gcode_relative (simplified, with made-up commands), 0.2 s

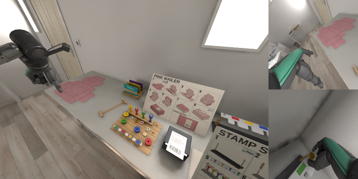R 454 -717 129, 1 0 -100, -8 -100 0, 18, tips 16 23 124, 15 70 125, 6 44 74, -10 40 64, -21 40 59. L 427 452 327, 1 0 -100, -42 -91 0, 96, tips 15 12 123, 24 -106 124, 6 -107 125, -10 -40 66, -21 -39 59. Base. Head 9 31. Camera 122 14 569, 80 13 -58, 15 -99 -1

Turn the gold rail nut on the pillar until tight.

T1 G91 G1 X-0.1 Y0.0 Z0.2 A0.0 B-0.3 C20.1 S18.7
T1 M100 (thumb) -1.2 -0.1 0.0
